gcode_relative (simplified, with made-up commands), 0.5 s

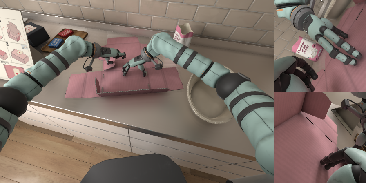R 543 -54 13, 1 3 -100, 19 98 3, 81, tips 14 -8 102, 18 89 104, 3 90 105. L 618 21 39, 31 -31 -90, -6 94 -34, 31, tips 12 -10 91, 13 -70 91, 5 -36 63. Base. Head -7 50. Camera 121 -10 485, 56 -8 -83, -12 -99 1

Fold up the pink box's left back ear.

T1 G91 G1 X0.0 Y0.0 Z0.0 A0.0 B0.0 C0.0 S69.6
T1 M100 (thumb) -1.4 0.1 -0.4
T1 M100 (middle) 0.0 -0.9 0.3
T2 G91 G1 X-0.6 Y18.6 Z12.8 A0.0 B0.0 C0.0 S31.4
